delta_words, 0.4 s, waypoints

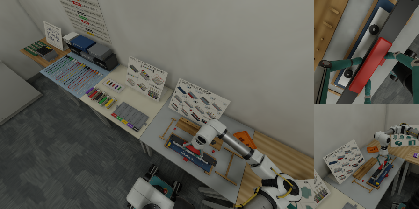R 242 922 216, 0 100 0, -55 0 -84, 61, tips 0 -17 200, 39 26 202, -39 26 201. Base. Camera 1042, 0 85 53, 100 0 0

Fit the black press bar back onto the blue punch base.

R down 12 tipaway 0 close 15t500523492i501484499m498485499 B500501500
